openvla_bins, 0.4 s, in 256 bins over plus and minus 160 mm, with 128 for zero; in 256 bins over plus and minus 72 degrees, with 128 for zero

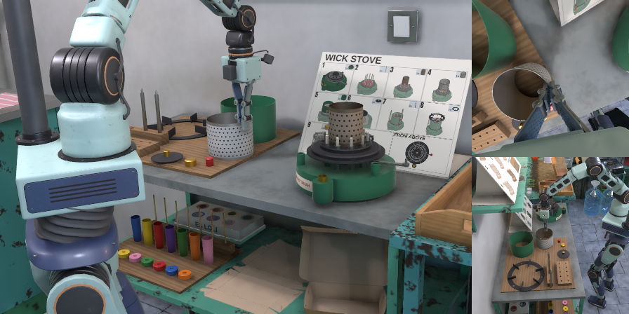R 22 -90 1675, 5 95 31, 64 21 -74, 1. Base. Camera 1408, -5 -95 -31

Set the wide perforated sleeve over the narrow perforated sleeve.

137 96 107 128 128 128 0 128 128 128
